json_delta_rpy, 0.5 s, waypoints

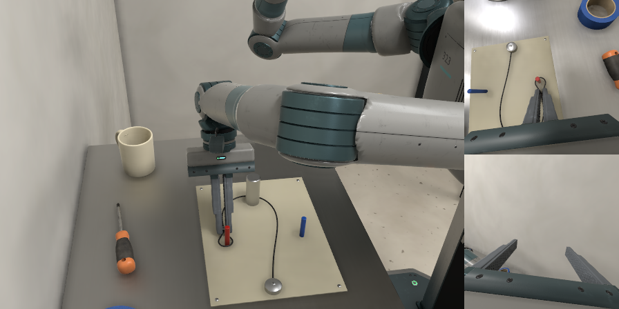R 606 -218 459, 88 48 -7, 46 -87 -14, 128. L 592 55 21, 0 36 -93, 100 0 0, 7. Camera 679 759 727, -12 -80 -59, -99 14 1

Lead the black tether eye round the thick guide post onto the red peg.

{"right": {"position": {"x": 0.0, "y": -0.2, "z": 0.0}, "rotation": {"roll": -0.1, "pitch": 0.0, "yaw": 0.0}}, "left": {"position": {"x": 1.0, "y": 0.4, "z": -3.2}, "rotation": {"roll": -4.4, "pitch": 0.1, "yaw": 0.1}, "grip": 0.00}}
